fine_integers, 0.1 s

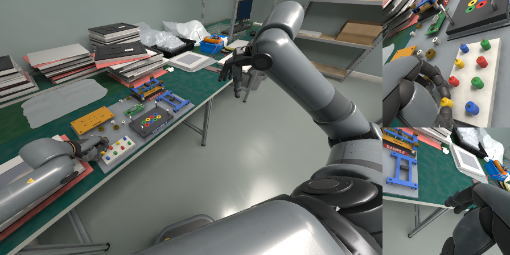R 504 -291 264, 0 0 -100, 100 0 0, 96, tips 17 -13 122, 29 106 123, 6 107 125, -18 107 121. L 514 269 22, 3 -1 -100, -97 26 -3, 2, tips 17 -32 107, 25 -56 108, 6 -44 73, -13 -40 65. Base. Camera 125 -23 526, 63 -19 -75, -29 -96 0
50450,-29086,26370,-22211,-22210,1,9600,1684,-1270,12194,2906,10596,12349,560,10700,12461,-1797,10679,12108,51358,26875,2216,-19029,24782,-362,193,1715,-3157,10715,2478,-5613,10845,560,-4386,7349,-1315,-4042,6511,0,0,0

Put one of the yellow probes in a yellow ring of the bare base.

50449,-29088,26373,-22212,-22211,-1,9600,1682,-1266,12195,2905,10594,12350,560,10697,12462,-1797,10676,12109,51369,26872,3252,-19030,24782,-364,40,1836,-3645,10496,2479,-5159,10565,560,-4385,7063,-1314,-4028,6214,-3,0,3
